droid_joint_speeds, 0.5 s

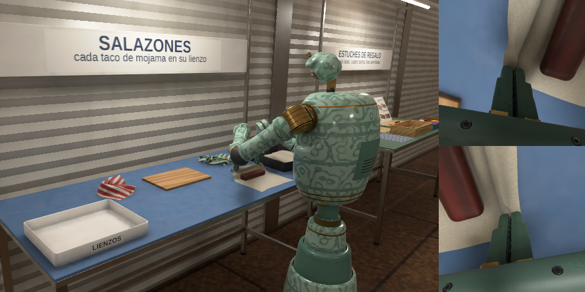R joints 40 -2 -30 85 138 140 66, 511 -73 62, 15 0 -99, 99 2 15, 2. L joints 53 17 -54 88 84 -124 5, 509 99 61, 16 1 -99, -99 -2 -16, 2. Torso joints 402. Base. Camera -795 1474 643, 70 -67 -24, -69 -73 2

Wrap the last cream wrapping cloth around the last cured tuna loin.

[-0.28, 0.16, -0.17, 0.62, -0.14, 0.04, 0.15, 0.99, -0.17, 0.19, -0.10, 0.61, -0.22, -0.04, 0.33, 0.99, 0.002, 0.000, 0.000, 0.000]
